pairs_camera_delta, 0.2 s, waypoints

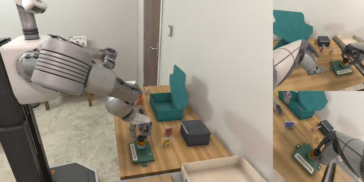R 20 209 833, 1 91 41, 92 -17 36, 20, tips 14 26 134, 16 76 135, 7 47 80, -11 44 71. L -38 73 968, 17 96 -22, -97 11 -23, 24, tips 14 -23 134, 17 -79 135, 7 -47 80, -11 -44 71. Base. Camera 636, -1 -91 -42

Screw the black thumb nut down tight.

R: position x=+1 y=+0 z=+0 rotation rx=+1.0 ry=-12.2 rz=-5.3 grip=-7 thumb thumb_x=+1 thumb_y=+5 thumb_z=+0 index index_x=+0 index_y=-4 index_z=+0 middle middle_x=+0 middle_y=+0 middle_z=+1 ring ring_x=+0 ring_y=+0 ring_z=+0 | L: position x=+0 y=+0 z=+0 grip=-1 thumb thumb_x=+0 thumb_y=+1 thumb_z=+0 index index_x=+0 index_y=+0 index_z=+0 middle middle_x=+0 middle_y=+0 middle_z=+0 ring ring_x=+0 ring_y=+0 ring_z=-1 | base forward=+0 left=+0 turn_left=+0.0
